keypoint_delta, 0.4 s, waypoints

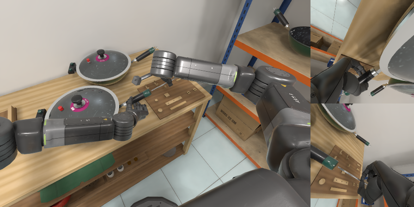R 63 450 500, 39 91 13, -22 -5 97, 0, tips 18 37 106, 19 52 108, 6 44 68, -10 41 61, -22 41 55. L -97 528 453, -13 2 99, -46 -89 -4, 24, tips 15 -27 124, 24 -66 125, 7 -65 125, -10 -43 55, -22 -42 51. Base. Head -22 50. Camera 633, 0 77 64, 100 0 0

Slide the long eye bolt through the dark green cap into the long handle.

R487507497t500502499i500498499m500500500r500500500l500500500 L500500500506513500493487499t502484495i500506498m499510496r500501500l500500500 B500500500
